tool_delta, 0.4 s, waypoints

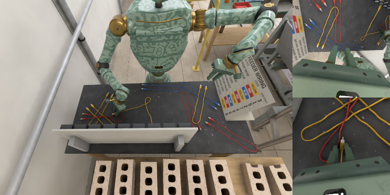R -295 951 438, -40 87 -29, -57 1 82, 21. L 322 657 497, -34 94 1, -94 -34 5, 26. Base. Camera 969, -6 86 51, 100 7 0

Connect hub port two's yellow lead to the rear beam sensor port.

R503501509499500500501 L501501500500500500500 B500500500
